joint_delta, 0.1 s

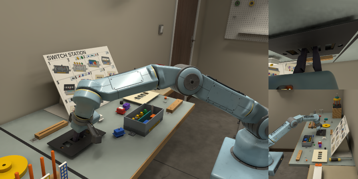R joints -42 58 10 46 -46 75 32, 610 488 20, 34 0 -94, -2 100 -1, 17. Torso joints 405. Camera 125 903 437, 49 -80 -34, -84 -54 5

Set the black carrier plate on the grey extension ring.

R500500500500500500500483
